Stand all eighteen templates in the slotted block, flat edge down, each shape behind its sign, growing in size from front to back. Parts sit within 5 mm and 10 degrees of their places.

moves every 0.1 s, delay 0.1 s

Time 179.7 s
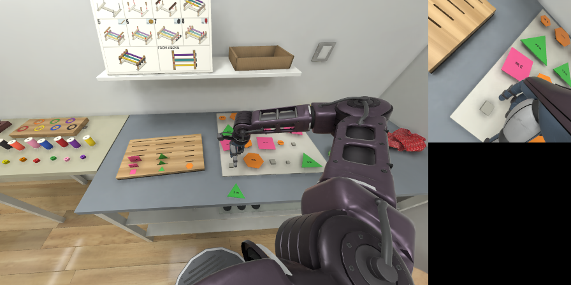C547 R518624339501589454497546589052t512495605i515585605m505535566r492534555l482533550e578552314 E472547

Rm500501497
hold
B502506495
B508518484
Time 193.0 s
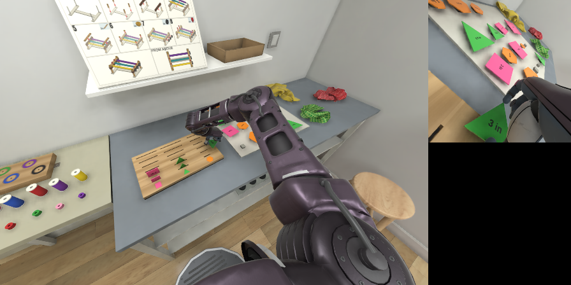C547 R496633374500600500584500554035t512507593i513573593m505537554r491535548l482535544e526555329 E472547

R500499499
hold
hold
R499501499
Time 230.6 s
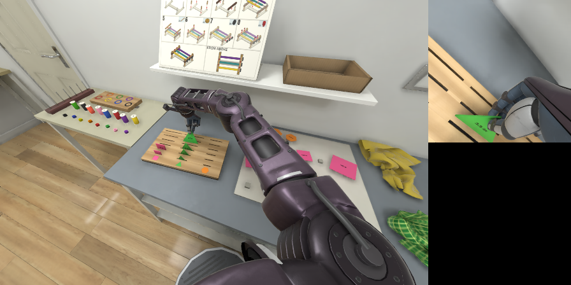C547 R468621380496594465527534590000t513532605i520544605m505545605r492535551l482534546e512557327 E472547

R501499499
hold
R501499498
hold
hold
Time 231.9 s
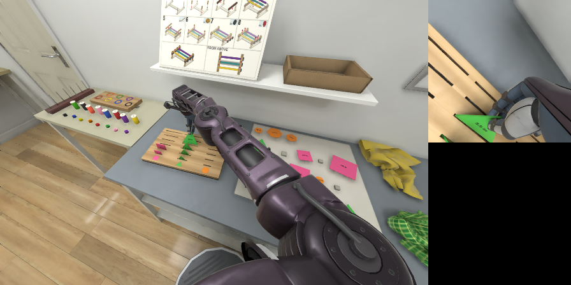C547 R468622379496588453527546584000t513532605i520544605m505545605r492535551l482534546e498563321 E472547

R498499499505500498500e522490510
R496498495509500497500
R498497490511500497500
R497497488513500497500
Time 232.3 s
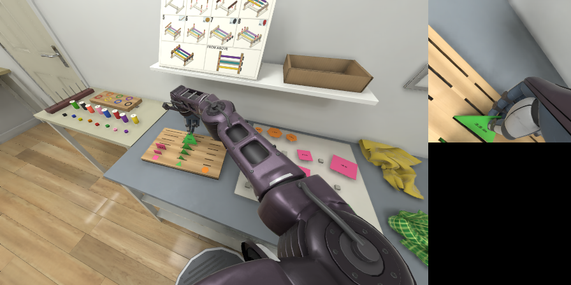C547 R467622379499591458528540587000t513532605i520544605m505545605r492535551l482534546e504560325 E472547

R496497488516500496500
R495498487518500496500
R495499486518500496500
R497501485518500497500
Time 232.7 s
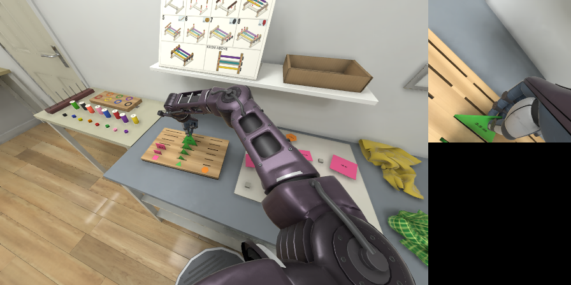C547 R466621376503598478529520594000t513532605i520544605m505545605r492535551l482534546e512552327 E472547

R499503485518501498500
R500505489513501500500
R501506494507500502500
R501504498502500502500
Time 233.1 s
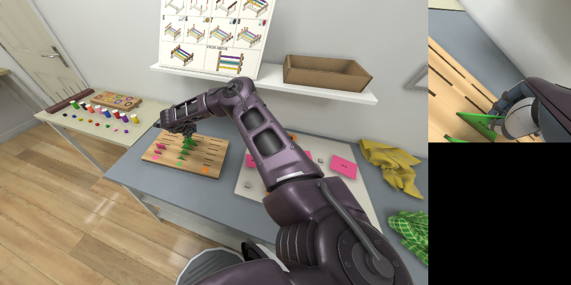C547 R466622372506600501530497595000t513532605i520544605m505545605r492535551l482534546e514548328 E472547

hold
hold
R499497499
R499495499
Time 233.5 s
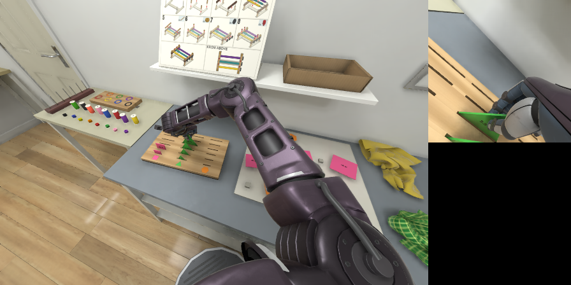C547 R466623371504600503530496595000t513532605i520544605m505545605r492535551l482534546e514548328 E472547

R499493499
R500491499
R500491499
R500492499
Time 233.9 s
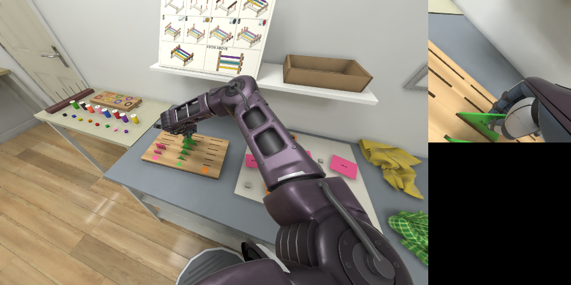C547 R466621371504600503530496595000t513532605i520544605m505545605r492535551l482534546e515547328 E472547

R500495499
hold
hold
R500500501496500501500
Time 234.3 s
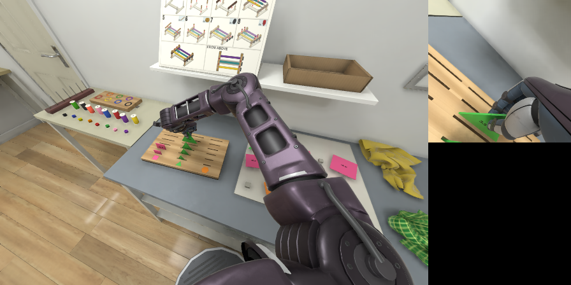C547 R466619372504600503530496595000t513532605i520544605m505545605r492535551l482534546e515546328 E472547

R500500504492500501500
R501502507487500501500
R501502508485499502500
R501503509484499502500
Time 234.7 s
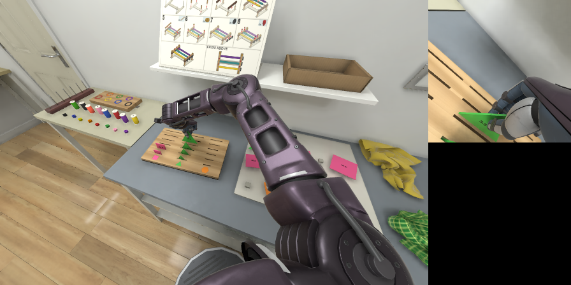C547 R466620373503600493530506595000t513532605i520544605m505545605r492535551l482534546e515547328 E472547

R502502509485500502500
R501502507486500502500
R501502505489500502500
R500501502494500501500
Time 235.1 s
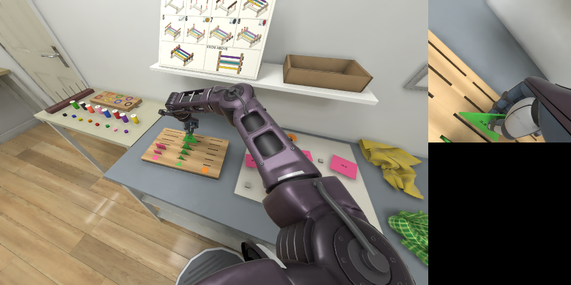C547 R467621376500596472530527592000t513532605i520544605m505545605r492535551l482534546e513552327 E472547

hold
R500499499500500500500
hold
hold
R499501497499500500500
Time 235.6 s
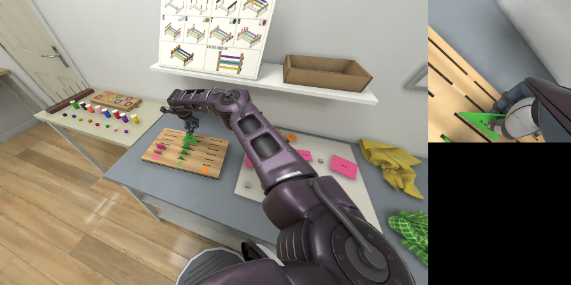C547 R467621377499594466529533590000t513532605i520544605m505545605r492535551l482534546e511554327 E472547

R498504495
R499504496499500500500
R500504498
R500503500
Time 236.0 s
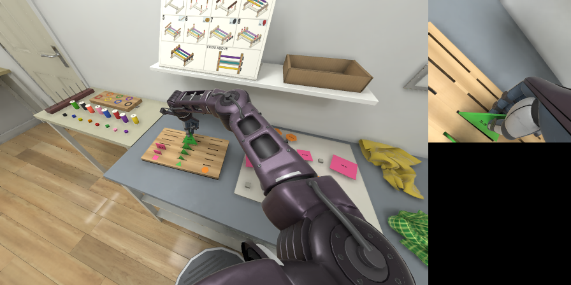C547 R467623376499594465529534589000t513532605i520544605m505545605r492535551l482534546e511555327 E472547

R499502499501500500500
R497500497506500498500
R496499493512500496500
R495499490516500495500
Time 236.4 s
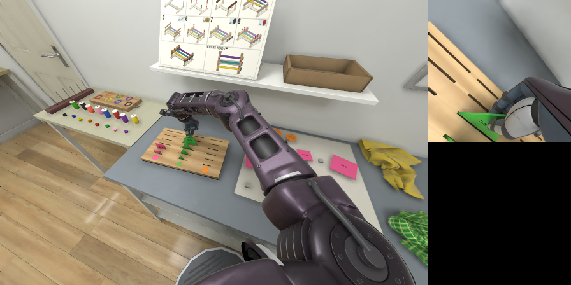C547 R467624376501595469530529591000t513532605i520544605m505545605r492535551l482534546e511555327 E472547

R496500489517500496500
R498503489517500498500
R500505489516500500500
R501506492511500501500
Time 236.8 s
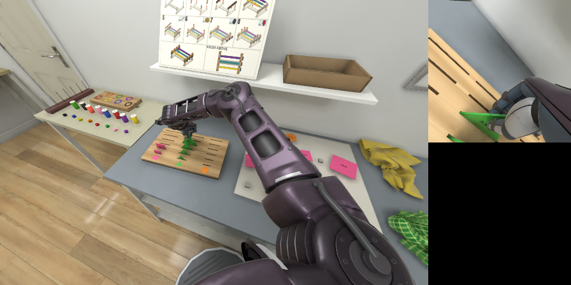C547 R466625373505600492530506595000t513532605i520544605m505545605r492535551l482534546e512551327 E472547

R501504496505501502500
hold
hold
hold
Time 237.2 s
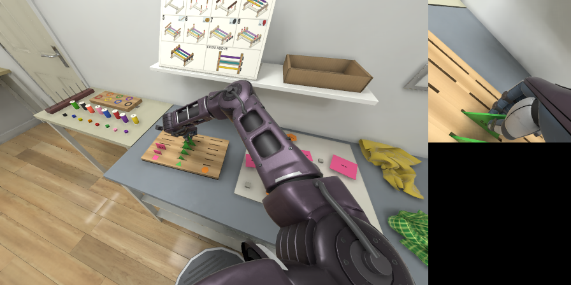C547 R466626372503600499531500595000t513532605i520544605m505545605r492535551l482534546e514550328 E472547

Ri500499500m500499500
Rt500502500
Rt500499500i500501500m500501500
Rt500496500i500503500m500503500
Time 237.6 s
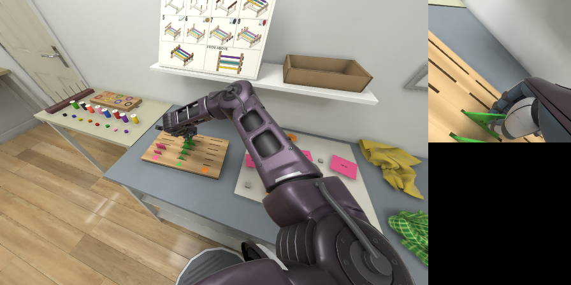C547 R466626372503600499531500595001t513532605i521545605m506546605r492535551l482534546e514550328 E472547

Rt500495500i500505500m500505500
Rt500495500i500506500m500505500r500500502l500500501
Rr500499503l501499502
Rt500499500l500499503
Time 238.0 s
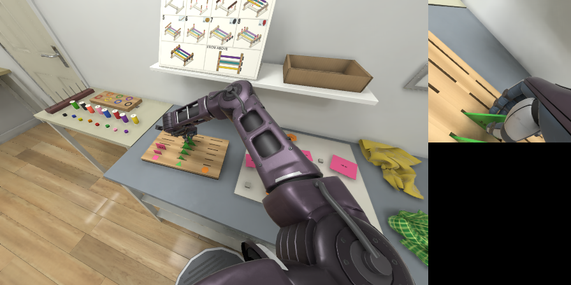C547 R466626372503600499531500595010t513527605i520550605m506551605r492535552l482534546e514550328 E472547

Rr500499503l501499502
Rr500500502l500500501
R500498499l500500501
R500497499l500500501
R500495498
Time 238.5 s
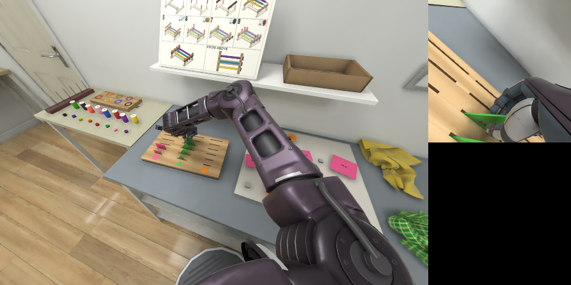C547 R466626372503600499531500595012t513527605i520552605m506551605r492534555l482533549e514550328 E472547

R500493498
R500491499t500495499i499505500m500506500
R500491499t500483499i499517500m500517500
R499490499t500472500i500527500m500524501
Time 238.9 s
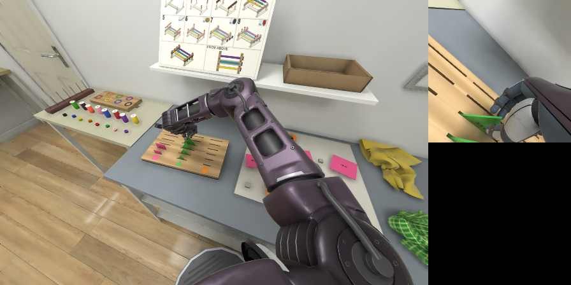C547 R466623372503600499531500595017t513525605i520554605m506554605r492534555l482533550e514549328 E472547

R499487499t500475500i500524500m500524500
R500483499
R500482498t500490499
R500483499t500497500
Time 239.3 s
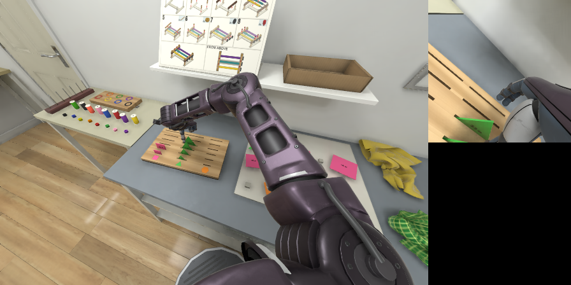C547 R466618372503600499531500595069t513498605i520580606m506580605r492534555l482533550e515546327 E472547

R500489499i500501500
R499495499
hold
hold
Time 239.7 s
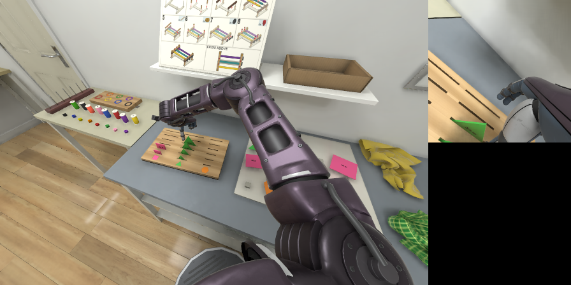C547 R466615372503600499531500595072t512496605i520582606m506581605r492534555l482533550e516543327 E472547

hold
R500499498 B496498496
B485492483
B471486468
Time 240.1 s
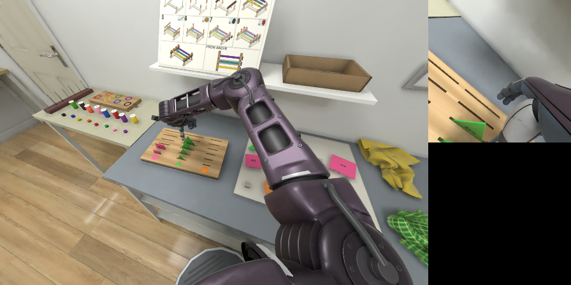C547 R466615371503600499531500595072t512497605i520582606m506581605r492534555l482533550e516543327 E472547

B461481458
B461481458
B472486469
B486493484
